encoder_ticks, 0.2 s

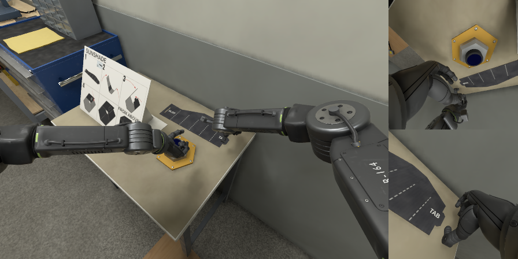R joints 81 12 -120 66 53 -63 110, 628 -110 46, 0 0 -100, 84 -55 0, 33, tips 13 8 92, 13 70 92, 5 37 63, -8 34 56, -18 33 50. L joints 75 46 -102 114 44 -37 -110, 526 63 147, 84 -49 -24, 38 19 91, 31, tips 13 -17 105, 20 -61 105, 5 -61 105, -8 -34 56, -18 -33 50. Torso joints 755. Base. Head 3 49. Camera 133 5 645, 66 3 -75, 5 -100 0
2975,2190,682,2803,2648,1328,3296,33,13,8,92,13,70,92,5,37,63,-8,34,56,-18,33,50,2906,2570,886,3347,2552,1625,798,31,13,-17,105,20,-61,105,5,-61,105,-8,-34,56,-18,-33,50,755,0,0,2048,2081,2603

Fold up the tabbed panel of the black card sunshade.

2944,2180,689,2768,2630,1342,3293,33,13,8,92,13,71,92,5,37,63,-8,34,56,-18,33,50,2906,2570,886,3347,2552,1624,798,31,13,-17,105,20,-61,105,5,-61,105,-9,-34,56,-18,-32,50,755,0,0,2048,2081,2603
